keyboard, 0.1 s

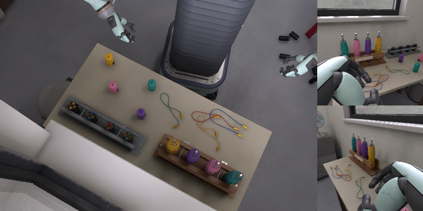R -64 1055 577, 70 71 3, 4 0 -100, 7, tips 14 25 90, 15 54 91, 5 37 62. L 454 1057 462, -63 70 33, 46 0 89, 7, tips 14 -25 91, 15 -54 91, 5 -37 62. Base. Camera 1312, 2 96 28, 100 -2 0

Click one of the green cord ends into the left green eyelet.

R> a1 f1 s1 L> a1 s1 B 18 -20 -1.9
